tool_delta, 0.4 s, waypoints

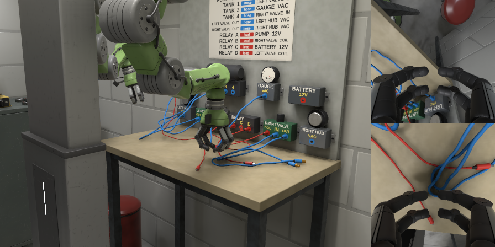R 98 349 1150, 0 100 -1, 81 0 -58, 14, tips 18 -15 130, 18 15 131, -18 15 130, -18 -15 130. L -223 264 1671, 29 96 1, -6 1 100, 14, tips 19 15 130, 18 -15 130, -18 -15 130, -18 15 130. Base. Camera 395, 0 21 98, 100 0 0

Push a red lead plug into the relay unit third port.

R492499496500501500501t500500500i500500500m500500500r500500500 L507492494500499500499t500500500i500501500m500500500r500499500 B441500500
